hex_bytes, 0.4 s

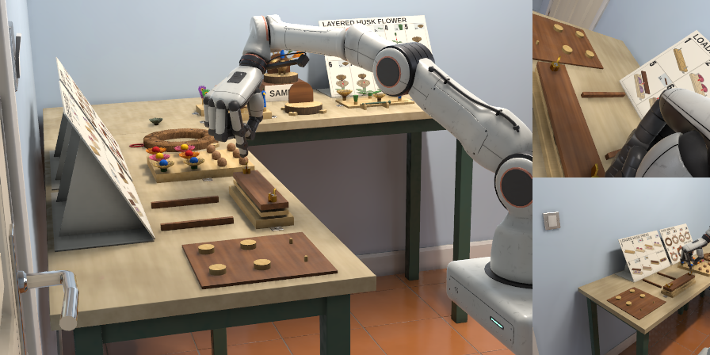R -73 467 1952, -4 100 -5, -56 -7 -82, 0, tips 29 60 115, 27 56 172, 9 62 106, -14 57 94, -32 55 85. Base. Camera 562, -1 26 97, 100 3 0

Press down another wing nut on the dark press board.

9E59927A680B7FC871FFF8008008007E28688258008008008008008008008008008057FC802
